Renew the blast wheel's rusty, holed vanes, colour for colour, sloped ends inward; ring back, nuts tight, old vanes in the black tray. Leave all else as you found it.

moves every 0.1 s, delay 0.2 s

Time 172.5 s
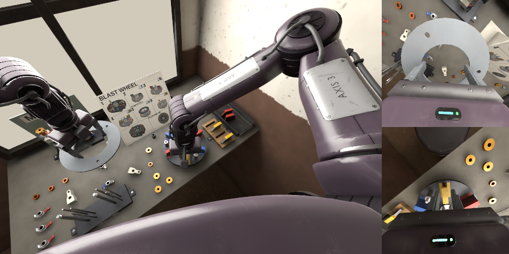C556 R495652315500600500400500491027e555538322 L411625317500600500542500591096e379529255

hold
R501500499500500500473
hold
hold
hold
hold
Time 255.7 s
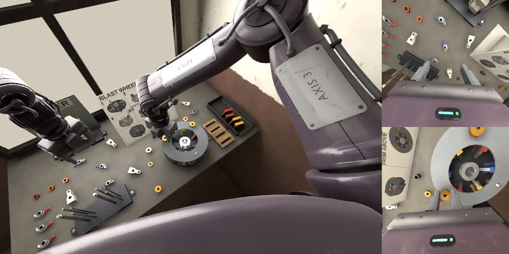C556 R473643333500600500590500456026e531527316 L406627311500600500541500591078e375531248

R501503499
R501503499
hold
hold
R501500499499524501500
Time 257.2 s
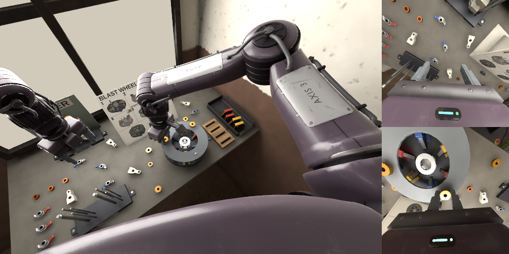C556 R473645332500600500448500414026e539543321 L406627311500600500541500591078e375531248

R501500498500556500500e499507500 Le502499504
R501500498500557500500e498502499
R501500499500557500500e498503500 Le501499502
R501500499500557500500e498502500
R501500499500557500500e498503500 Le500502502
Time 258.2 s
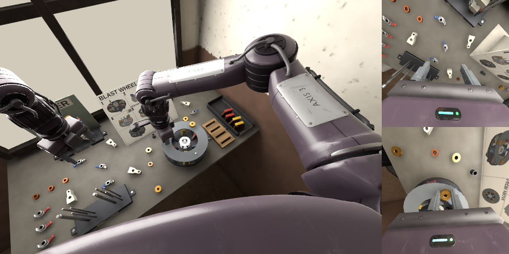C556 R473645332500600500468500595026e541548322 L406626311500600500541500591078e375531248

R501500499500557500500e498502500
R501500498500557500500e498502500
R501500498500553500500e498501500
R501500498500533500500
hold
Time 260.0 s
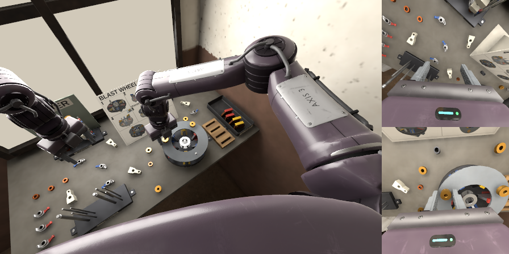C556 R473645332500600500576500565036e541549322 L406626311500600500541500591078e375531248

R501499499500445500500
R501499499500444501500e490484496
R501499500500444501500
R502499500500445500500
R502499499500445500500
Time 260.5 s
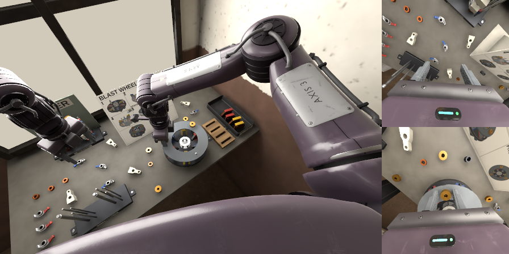C556 R473645332500600500485500599036e538540321 L406626311500600500541500591078e375531248

R501499499500445500500e488483493
R501499499500445500500e490487494
R501499499500444501500e495494497
R501500499500444501500e498499499
R502499499501445500500e499501500
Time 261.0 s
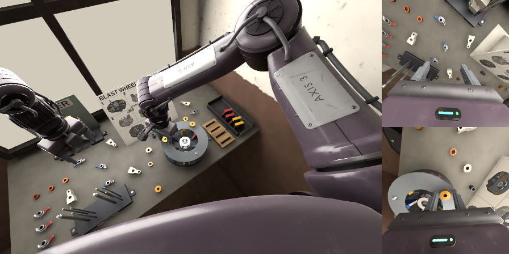C556 R473645332500600499403500525036e533531318 L406627311500600500541500591078e376531248

R501499499501445500500e499502500
R501499499500445500500e497500499
R501499500500445500500e497500499
R501499500500444500500e499501500
R501500499500445500500e499501500
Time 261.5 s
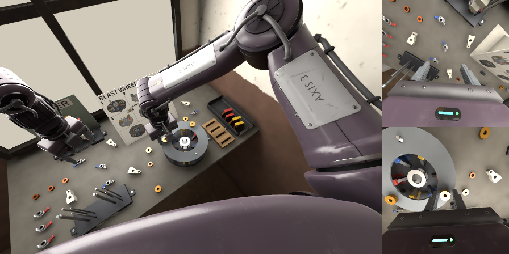C556 R473645332500600500431500428036e533531317 L406626311500600500541500591078e375531248

R501500499500445500500e499501500
R501499499500444500500e498502500
R501499499500444500500e499501500
R502499500500445500500e500503501
R502499500500445500500e499502500
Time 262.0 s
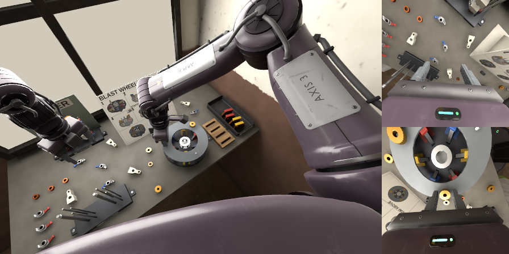C556 R473645332500600500529500404036e533531317 L406627311500600500541500591078e375531248

R501499499500449500500e497500499
R501499499500468500500
R501500499500489500500
hold
hold
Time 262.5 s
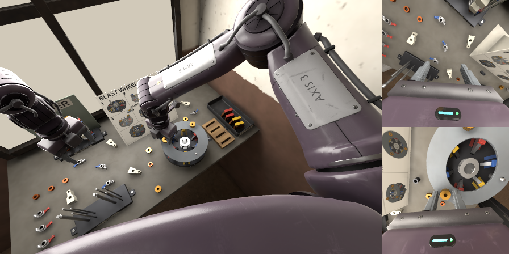C556 R473645332500600500584500446036e532530317 L406627311500600500541500591078e375531248

R502499499500500500464
hold
R501499499
hold
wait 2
R501499499500504500500
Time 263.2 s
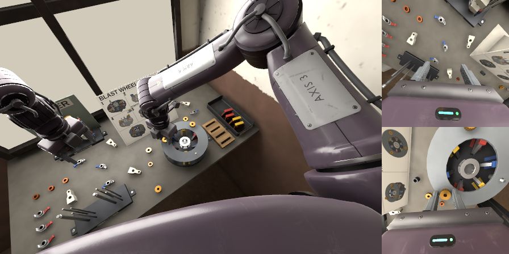C556 R473645332500600500584500446026e532530317 L406627311500600500541500591078e375531248

R501499499500524501500
R501499499500546501500
R501499499500555500500
R501499499500556500500
R501499499500556501500
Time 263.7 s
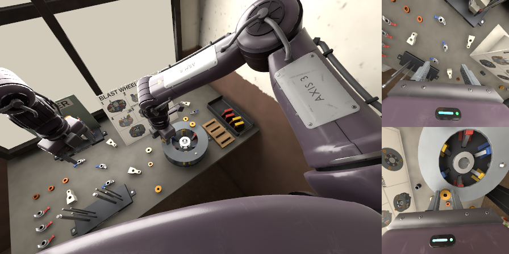C556 R473645332500600500560500420026e535533319 L406627311500600500541500591078e376531248

R502499499500557500500
R502499499500557500500
R501499498500556500500
R501499498500556500500
R501499498500557500500e502513502
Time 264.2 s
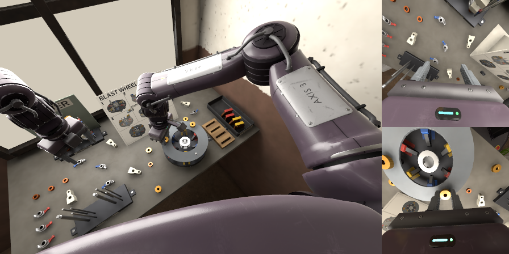C556 R473646332500600500448500415026e540545322 L406627311500600500541500591078e376531248

R501500498500557500500e499505499
R501500498500556500500e497499500
R501500498500556500500e498502500
R501500498500557500500e498501500
R501500498500557500500e498502500
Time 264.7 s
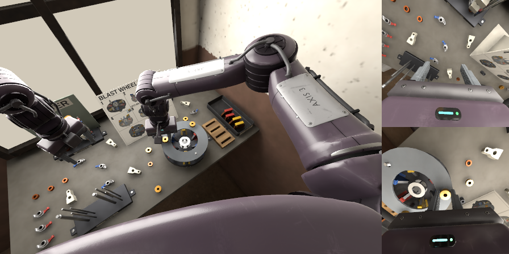C556 R473646332500600500400500506026e541549322 L406627311500600500541500591078e375531248

R501500498500556500500e498501500
R501500498500556500500e498501499
R500500498500557500500e497502500
R500500498500557500500e497500500
R500500498500557500500e497501500
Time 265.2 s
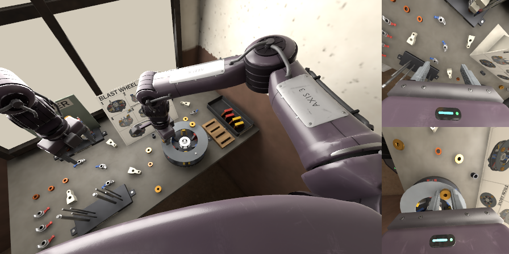C556 R473646332500600500458500591026e541549322 L406627311500600500541500591078e375531248

R500500499500556500500e497501500
R500500499500556500500e497500500
R500500499500557500500e498504500
R500500499500553500500
R500500499500533500500
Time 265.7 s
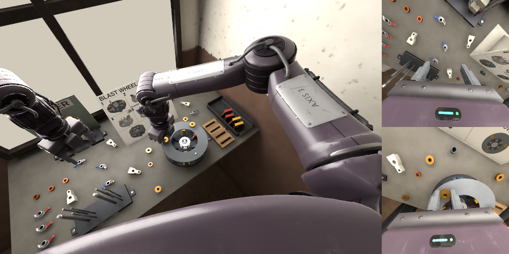C556 R473646332500600500552500586026e541549322 L406627311500600500541500591078e375531248

hold
hold
R501500499500500500500
hold
R501500499500500500510
hold
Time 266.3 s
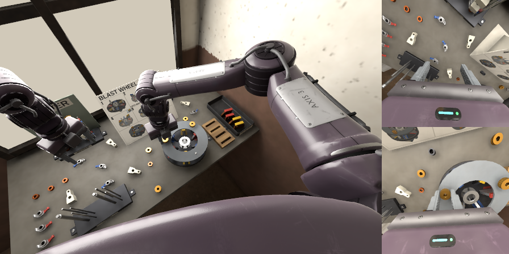C556 R473645332500600500587500549026e542551322 L406626311500600500541500591078e375531248

hold
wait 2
R501499500
R501499499500496500500
R501499499500476500500e494490499
R502499499500454500500
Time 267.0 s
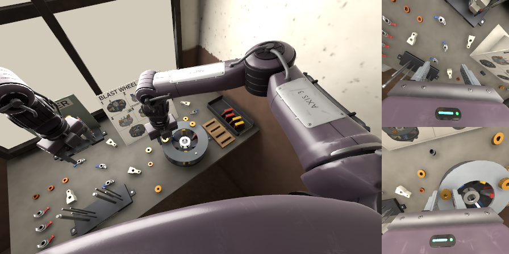C556 R473645332500600500587500550036e542551322 L406626311500600500541500591078e375531248

R501498500500445501500
R501499499500444501500e494486498
R502499499500444500500
R501499499500444500500e490483496
R501499499500444500500
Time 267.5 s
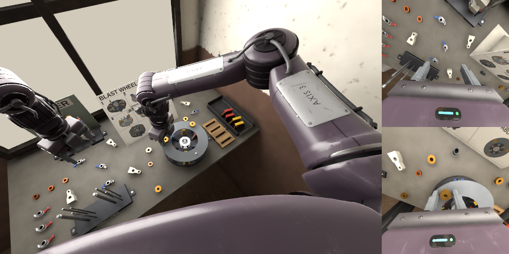C556 R473646332500600500526500597036e540545322 L406626311500600500541500591078e375531248

R501499500501444500500
R501499499500444501500e489483494
R502499499500444501500
R502499499500444500500
R501500499500444500500e494496497
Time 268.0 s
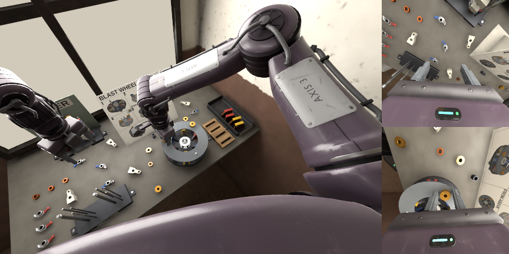C556 R473646332500600500421500561036e534533318 L406626311500600500541500591078e375531248

R500499499500443501500e499501500
R502499500500443500500e499502500
R502499500501444500500e498502500
R501500499500444501500e500504501
R501500499500444500500e498502500
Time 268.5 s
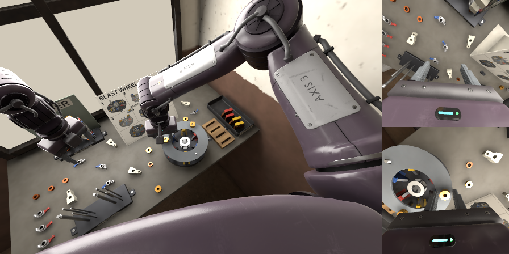C556 R473646332500600500409500458036e533531318 L406626311500600500541500591078e375531248

R501499499500444500500e496501499
R501499499500443500500e499501500
R501499499500443501500e499502500
R501499499500444501500e499502500
R502499499500444500500e497500499
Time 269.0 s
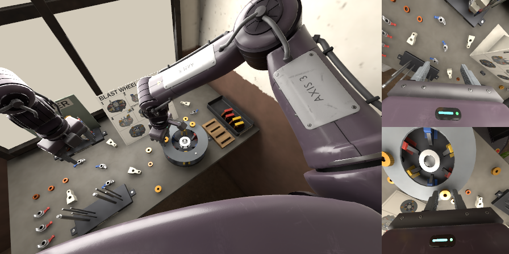C556 R473646332500600500483500401036e533531318 L406627311500600500541500591078e375531248

R502499499500444500500e497499499
R501499499500448500500e499504501
R501500499500468500500
R501500500500488500500
hold
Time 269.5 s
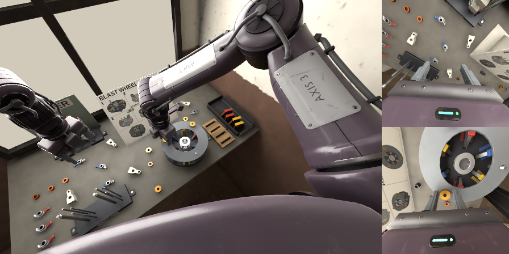C556 R473646332500600500580500441036e533531318 L406626311500600500541500591078e375531248

hold
R502499499500501500464
hold
hold
hold
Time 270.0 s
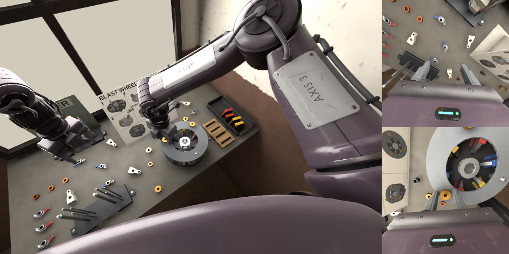C556 R473646332500600500583500444036e533531318 L406626311500600500541500591078e375531248

hold
hold
R501499499500504500500
R501500499500524500500
R501500499501545500500
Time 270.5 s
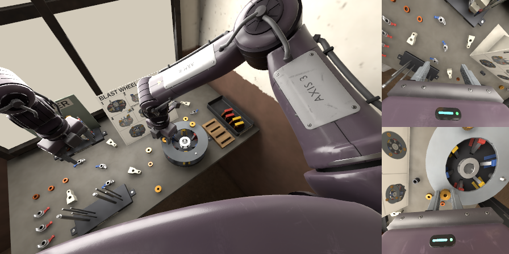C556 R473646332500600500583500444026e533531318 L406626311500600500541500591078e375531248

R501500499501555500500
R501500499500557501500
R501500499500556501500
R501500499500556500500
R501500499500557500500
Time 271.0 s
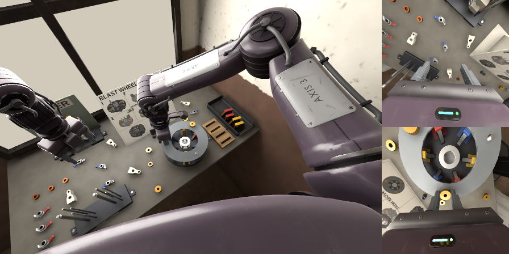C556 R473646332500600500519500402026e537538320 L406626311500600500541500591078e375531248

R501500499500557500500
R501500498500557500500
R501500499500557500500e501509501
R501500499500556500500e498503500
R501500499500556500500e498501500
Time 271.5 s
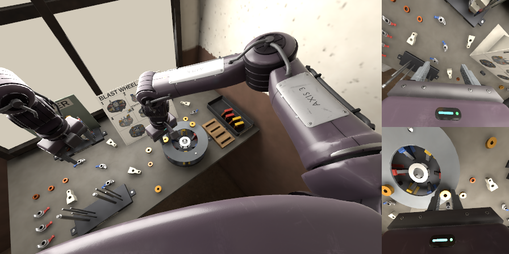C556 R473646332500600500422500438026e541548322 L406626311500600500541500591078e375531248

R501500499500557500500e498502500
R501500499500557500500e498502500
R501500499500557500500e497500499 Le501499502
R501500498500556500500e497499500
R501500498500556500500e497500499 Le501499502
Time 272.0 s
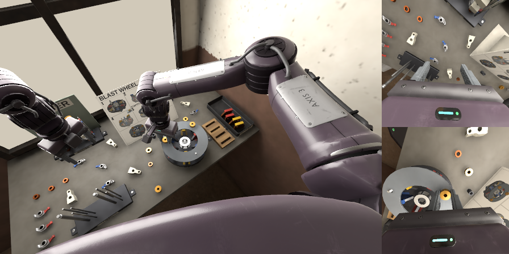C556 R473646332499600500413500550026e541549322 L406627311500600500541500591078e375531248

R501500498500557500500e497500500
R501500498500557500500e498503500 Le500503502
R501500499499556500500e498503500
R501500499499556500500e498503500
R501500499500557500500e497501499 Le501499503
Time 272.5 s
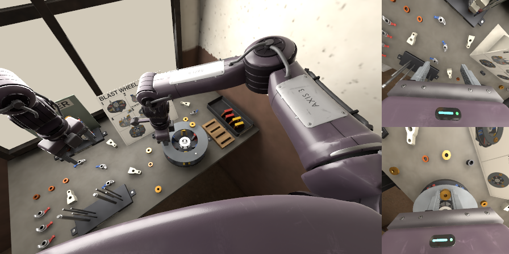C556 R473646332500600500503500600026e541549322 L406627311500600500541500591078e375531248

R501500498500557500500
R501500498500553500500e500510500
R501500498500533500500
hold
hold
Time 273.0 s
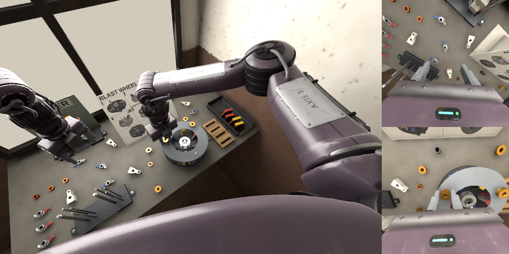C556 R473646332500600500583500556026e542551322 L406627311500600500541500591078e375531248

hold
R501500498500500500510
hold
hold
hold
hold
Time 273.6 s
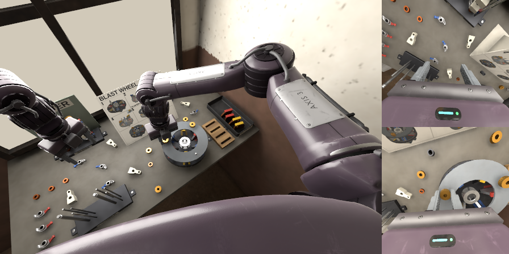C556 R473647332500600500588500547036e542552322 L406627311500600500541500591078e375531248

hold
R502499500500487500500
R502499500500464500500
R501499499500448500500
R500499499500444500500e494484499
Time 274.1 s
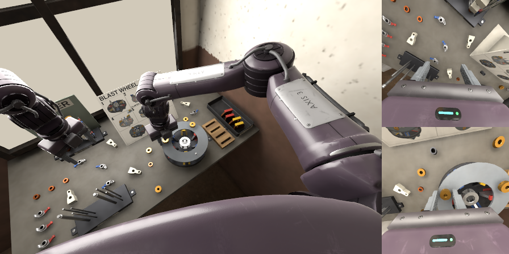C556 R473647332500600500574500568036e541551322 L406627311500600500541500591078e375531248

R501499499500444500500
R502499499500443500500
R501499499500443500500e492484497
R501499500500444500500
R501499500500444500500e490482495
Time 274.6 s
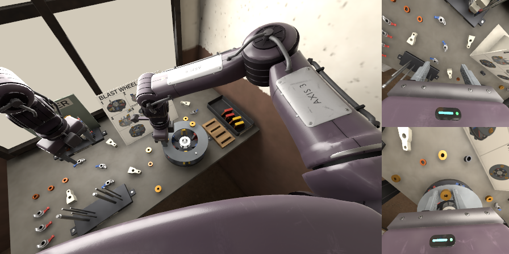C556 R473646332500600500485500599036e539543321 L406626311500600500541500591078e375531248

R501499499500443501500
R501499499500443501500
R502499499500444500500
R502499499500444500500e492493496
R501499499500444500500e495499498
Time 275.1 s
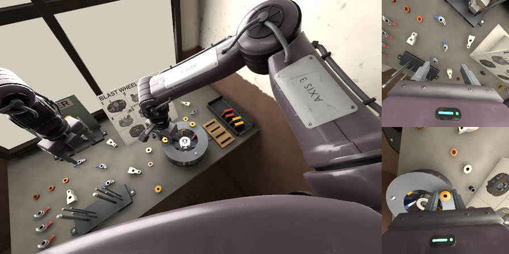C556 R473646332500600500403500523036e534533318 L406627311500600500541500591078e375531248

R501500499500444500500e499502500
R501499500500443501500e500504501
R501499499500443501500e497500499
R502500499500444500500e497500499
R501499499501444500500e498502500
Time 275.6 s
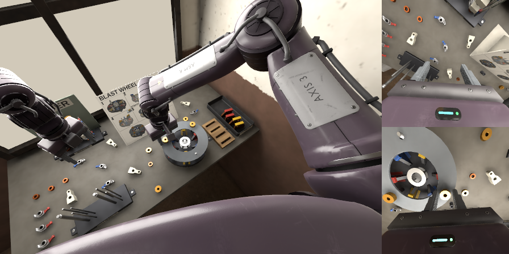C556 R473646332500600500426499433036e533532318 L406626311500600500541500591078e375531248

R501499499500443501500e500503501
R501499499500443500500e499502500
R501500499500444500500e498502500
R501499499500444500500e497500499
R501499499500443500500e497500499
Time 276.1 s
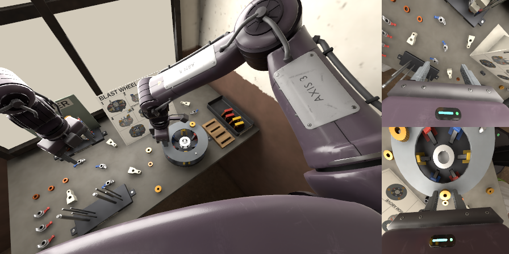C556 R473646332500600500535500406036e533532318 L406626311500600500541500591078e375531248

R502500499500456500500
R502499500500479500500
hold
hold
hold
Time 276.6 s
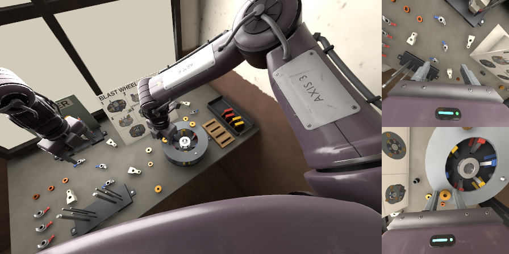C556 R473646332500600500583500444036e532530317 L406626311500600500541500591078e375531248

R501500499500500500464
hold
hold
hold
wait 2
R501499499500513501500
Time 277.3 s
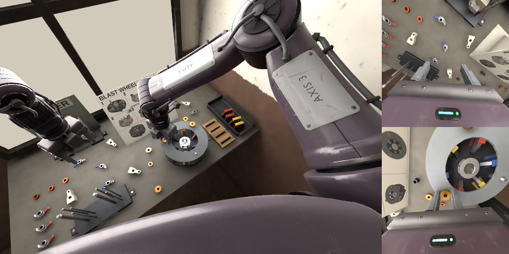C556 R473646332500600500583500444026e532530317 L406626311500600500541500591078e375531248

R501499499500536501500
R501499499500552500500
R501499498500556500500
R501499498500557500500
R501499498500557500500
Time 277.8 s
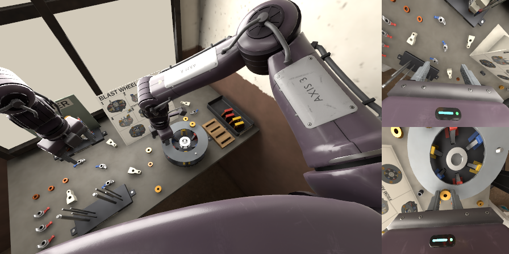C556 R473646332500600500529500404026e536536319 L406626311500600500541500591078e375531248

R501499498500557500500
R501499498500556500500
R501499498500556500500
R501499498500556500500
R501499498500557500500e501510501
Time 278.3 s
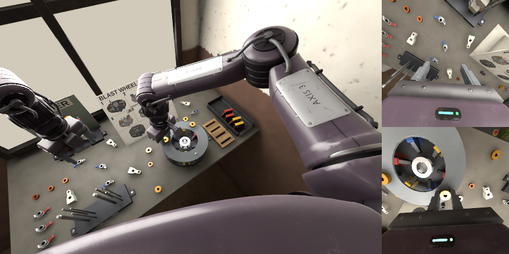C556 R473646332500600500429500430026e540547322 L406626311500600500541500591078e375531248

R501499498500557500500e499504500
R501499498500556500500e498500500
R501499498500556500500e497499499 Le501501503
R501499498500557500500e497500499 Le501499503
R501499498500557500500e496500499 Le501499503
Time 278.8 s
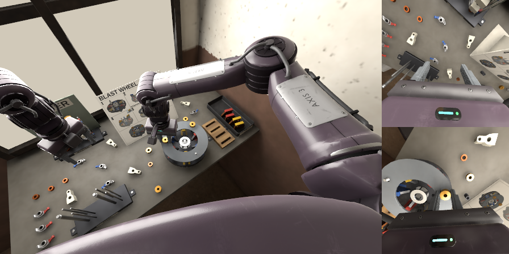C556 R473646332500600500402500519026e541549322 L406626311500600500541500591078e375531248

R501499498500557500500e498503500
R501499498500556500500e497501499 Le502498504
R501499498500556500500e496499499 Le502498503
R501499498500557500500e497502499 Le502498503
R501499498500557500500e497500499 Le500501502
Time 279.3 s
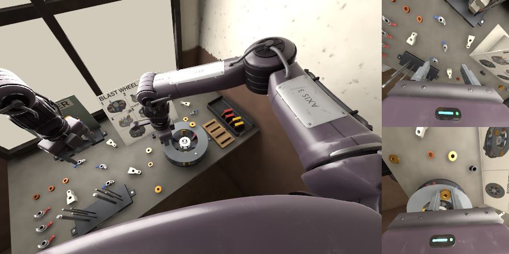C556 R473646332500600500482500598026e541549322 L406627311500600500541500591078e375531248

R501499498500557500500e497502500
R501499498500556500500e498503500
R501499498500556500500e498505500
R501499498500544500500
R501499498500521500500
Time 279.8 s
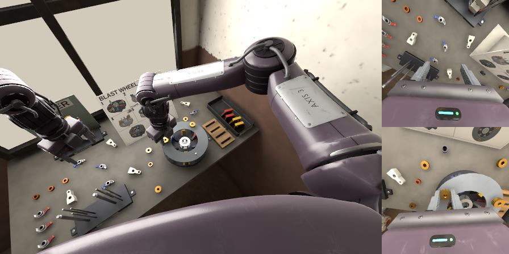C556 R473646332500600500571500570026e541549322 L406627311500600500541500591078e375531248

hold
hold
R501499498500500500510
hold
hold
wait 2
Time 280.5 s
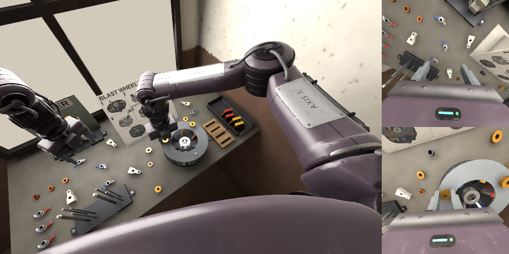C556 R473646332500600500589500546026e542551322 L406627311500600500541500591078e375531248

hold
R501500500500496500500
R501500500500477500500
R502499500500456500500e496487500
R502499499500447500500
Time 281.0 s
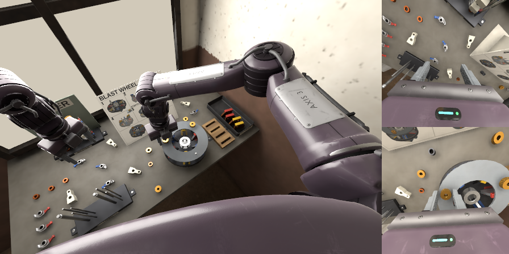C556 R473647332500600500581500559036e541551322 L406627311500600500541500591078e375531248

R501499499500445500500
R501499499500445500500e491483497
R501499499500445500500
R501499499500446500500
R502499500500446501500
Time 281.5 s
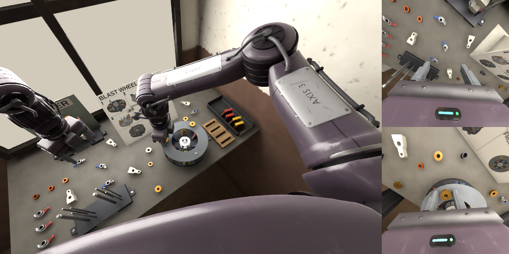C556 R473646332500600500490500599036e538541321 L406626311500600500541500591078e375531248

R501499500500445501500e491484495
R501499499500445500500
R501499499500445500500
R501499499500446500500e493492496
R502499499500446500500e497499499
